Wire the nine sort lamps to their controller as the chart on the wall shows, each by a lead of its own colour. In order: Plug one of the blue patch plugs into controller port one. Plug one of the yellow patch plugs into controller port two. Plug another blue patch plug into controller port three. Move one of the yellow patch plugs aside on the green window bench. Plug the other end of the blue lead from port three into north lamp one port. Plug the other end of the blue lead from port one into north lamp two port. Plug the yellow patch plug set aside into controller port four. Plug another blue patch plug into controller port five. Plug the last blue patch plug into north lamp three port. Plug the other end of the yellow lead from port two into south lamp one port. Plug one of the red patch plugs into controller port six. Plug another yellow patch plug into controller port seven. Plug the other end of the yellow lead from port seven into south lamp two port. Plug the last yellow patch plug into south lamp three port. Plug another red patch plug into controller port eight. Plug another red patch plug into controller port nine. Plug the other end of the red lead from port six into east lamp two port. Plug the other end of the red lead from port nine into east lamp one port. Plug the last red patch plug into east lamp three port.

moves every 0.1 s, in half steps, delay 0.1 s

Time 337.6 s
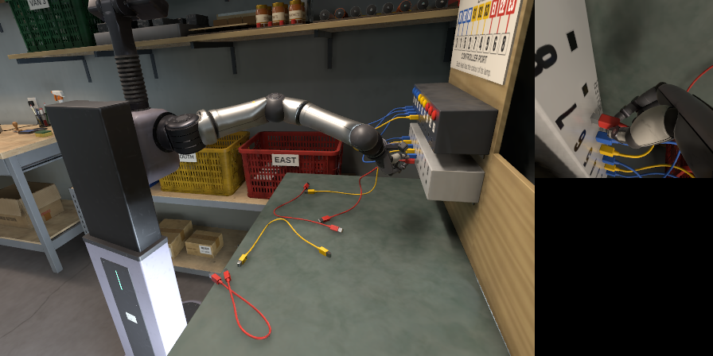C523 R596585463588505547489599511002t510529605i513551606m505537557r491535550e503543489

Rt502506498
Rt503507498i501493498
Rt503508498i501492498
Rt503510497i502489497m500500499r500500499
Rt503512496i502487495m500500498r500500498
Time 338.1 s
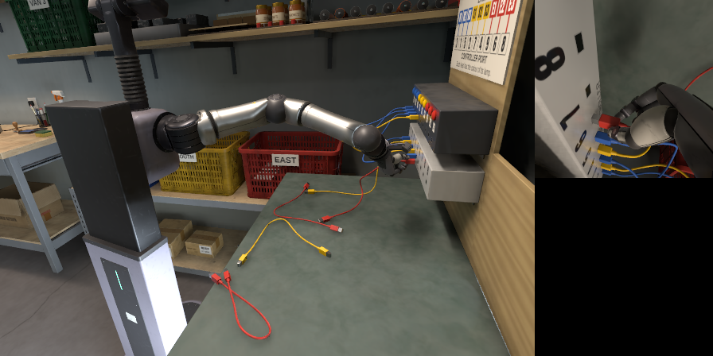C523 R596585463587505549489599511001t510530605i513551606m505537557r491535550e503543488

Rt503510497i502488496
Rt502509497i501490496m500500498r500501498
Rt503510497i502489496m500500498
Rt504521491i503478490m500500499
Rt506533482i506467481
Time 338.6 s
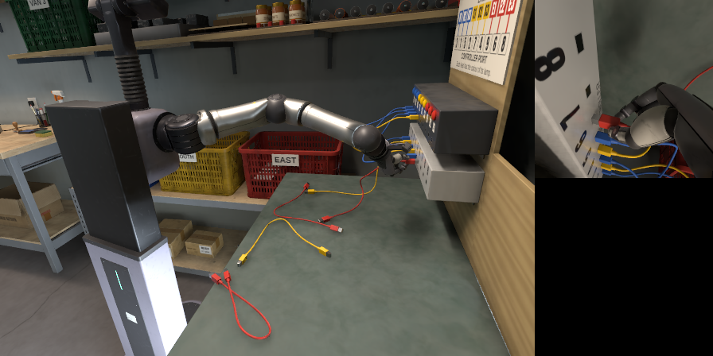C523 R596585463587505549489599511001t510530604i514551606m505537554r491536548e503543488

Rt508537478i507463476
Ri506463475
R500496500m500500499r500500499
R501496502
hold
